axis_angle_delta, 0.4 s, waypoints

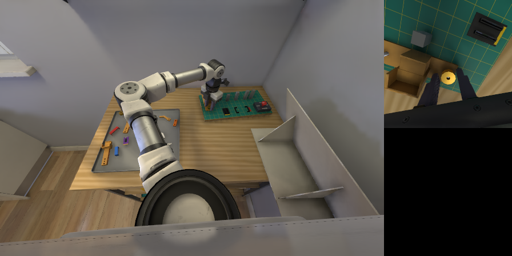R 767 -134 44, 0 1 -100, -79 -61 -1, 33. Base. Head -3 54. Camera 243 -4 571, 58 -3 -81, -6 -100 0

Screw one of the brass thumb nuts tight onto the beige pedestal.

position: 0.0 0.0 0.0; rotation: 0.00 0.00 1.00 54.2
base: 0.0 0.0 0.0
